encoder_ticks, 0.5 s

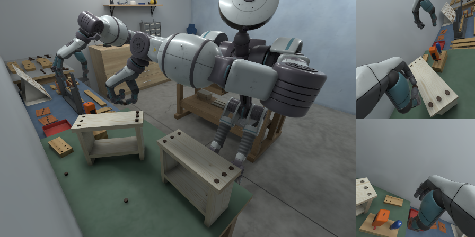R joints 131 81 -84 104 68 -79 39, 707 -568 356, 4 -8 -100, 95 -30 6, 70, tips 21 13 153, 30 103 155, 6 103 155. L joints 125 16 -84 99 76 -67 39, 680 -225 301, -1 1 -100, -66 75 1, 2, tips 24 -41 133, 27 -71 136, 9 -55 81. Torso joints 424. Base. Camera 1047 360 646, -65 -54 -53, -64 77 0
3540,2964,1094,3231,2818,1152,2495,70,21,13,153,30,103,155,6,103,155,3476,2225,1094,3171,2918,1280,2488,2,24,-41,133,27,-71,136,9,-55,81,424,0,0,2048

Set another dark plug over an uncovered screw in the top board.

3556,2962,1084,3227,2822,1151,2493,70,21,13,153,30,103,155,6,103,155,3478,2067,1079,2896,2909,1308,2434,0,25,-44,132,28,-68,134,9,-54,82,420,0,0,2048
